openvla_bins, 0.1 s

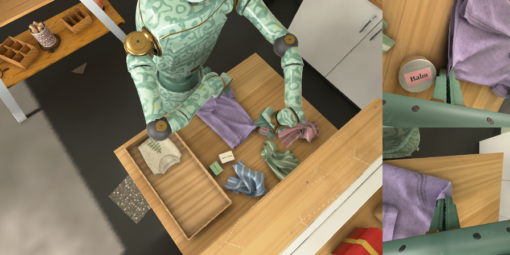R 173 -200 1105, 41 -10 91, 57 -74 -35, 2. L 311 -19 1056, -39 13 91, -66 -73 -18, 3. Base. Camera 1011, -1 -34 -94

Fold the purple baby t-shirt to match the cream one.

123 131 124 128 128 127 0 127 127 126 133 126 118 7 128 128 128
